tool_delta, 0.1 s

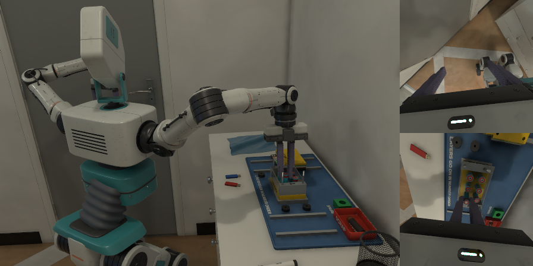R 250 518 911, 1 99 -15, 100 -1 2, 17. L -487 453 1522, 0 100 0, 86 0 -52, 128. Base. Camera 610, -2 37 93, 100 6 0

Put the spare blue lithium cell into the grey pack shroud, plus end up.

R500500503500500500495 L500500500 B500500500
